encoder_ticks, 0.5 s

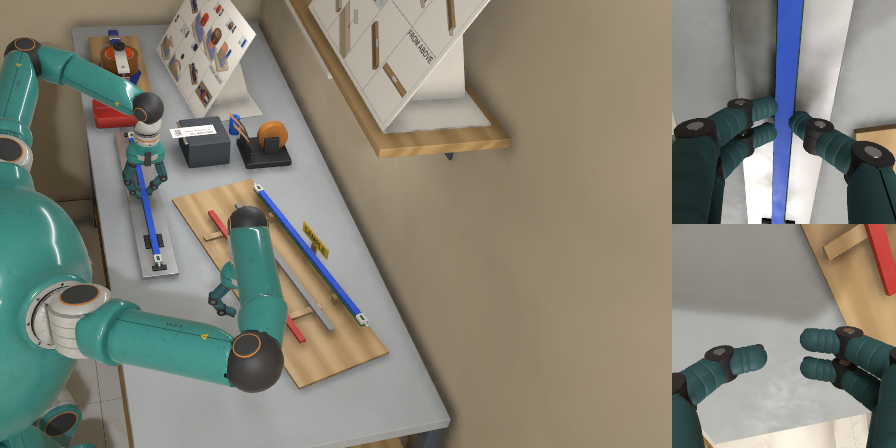R joints 116 87 -69 129 107 -92 98, 401 -228 108, 0 -1 -100, 87 -49 1, 22, tips 0 -21 130, 12 19 131, -12 19 131. L joints 106 94 -78 124 -80 83 38, 416 303 31, -6 2 -100, 96 -26 -6, 8, tips 0 12 145, 12 -12 146, -12 -12 146. Torso joints 368. Base. Camera -171 -1181 1310, 48 60 -64, 84 -53 13
3363,3037,1262,3510,3269,1003,3167,22,0,-21,130,12,19,131,-12,19,131,3258,3122,1162,3456,1139,2993,2482,8,0,12,145,12,-12,146,-12,-12,146,368,0,0,2048

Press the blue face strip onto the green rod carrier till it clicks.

3363,3037,1262,3511,3269,1003,3167,23,0,-20,130,12,19,131,-12,19,131,3263,3119,1165,3463,1130,3004,2496,0,0,-4,137,12,2,141,-12,1,141,368,0,0,2048
